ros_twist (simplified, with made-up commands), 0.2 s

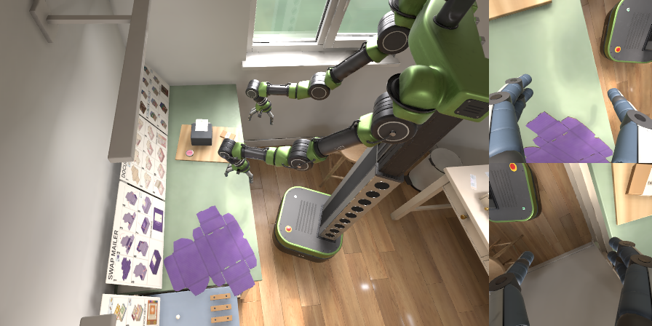R 528 -218 112, 2 1 -100, 100 5 2, 115, tips 0 -67 146, 12 65 147, -12 65 147. L 537 191 112, 2 -1 -100, -100 4 -3, 116, tips 0 67 146, 12 -66 147, -12 -66 147. Base. Camera 391 881 1387, 10 -52 -85, -96 -28 6

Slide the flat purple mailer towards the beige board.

right_twist: {linear: {x: 0.109, y: 0.076, z: -0.001}, angular: {x: 0.14, y: -0.36, z: 1.03}}
right_gripper: {position: 0.098}
right_thumb: {thumb_x: 0.000, thumb_y: 0.029, thumb_z: -0.003}
right_index: {index_x: 0.000, index_y: -0.031, index_z: -0.003}
right_middle: {middle_x: 0.000, middle_y: -0.031, middle_z: -0.003}
left_twist: {linear: {x: 0.059, y: 0.018, z: -0.012}, angular: {x: -0.25, y: -0.53, z: -0.85}}
left_gripper: {position: 0.097}
left_thumb: {thumb_x: 0.000, thumb_y: -0.034, thumb_z: 0.002}
left_index: {index_x: 0.000, index_y: 0.036, index_z: 0.002}
left_middle: {middle_x: 0.000, middle_y: 0.036, middle_z: 0.002}
cmd_vel: {linear: {x: 0.000, y: 0.000}, angular: {z: 0.00}}
